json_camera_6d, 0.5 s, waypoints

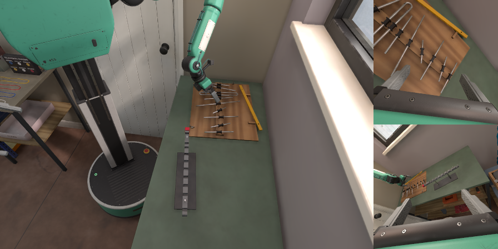R -476 16 560, 87 21 45, -8 95 -29, 110. L 128 -151 1086, 51 59 63, 39 49 -78, 110. Base. Camera 908, 1 -65 -76
{"right": {"position": [-0.476, 0.016, 0.560], "rotation": [0.488, -0.217, -0.845, -0.078, 0.954, -0.291], "gripper": 0.110}, "left": {"position": [0.128, -0.151, 1.086], "rotation": [0.762, -0.647, -0.019, 0.394, 0.487, -0.780], "gripper": 0.110}, "base": [0.000, 0.000, 0.000]}

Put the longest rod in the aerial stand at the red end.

{"right": {"position": [-0.476, 0.016, 0.560], "rotation": [0.488, -0.218, -0.845, -0.078, 0.954, -0.291], "gripper": 0.110}, "left": {"position": [0.135, -0.236, 1.124], "rotation": [0.825, -0.456, -0.333, 0.153, 0.748, -0.646], "gripper": 0.110}, "base": [0.000, 0.000, -0.001]}
